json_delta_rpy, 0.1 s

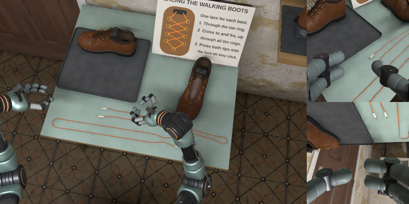R 562 -224 999, 59 54 -60, -77 61 -19, 14, tips 0 -16 130, 12 15 131, -12 15 131. L 638 116 1020, 38 -70 -60, -87 -50 3, 36, tips 0 27 146, 12 -26 146, -12 -26 146. Base. Camera 130 -224 2144, 36 -5 -93, -11 -99 1

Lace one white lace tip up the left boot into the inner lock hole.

{"right": {"position": {"x": -0.3, "y": 0.0, "z": -10.6}}, "left": {"position": {"x": -0.4, "y": -0.3, "z": -10.8}}}
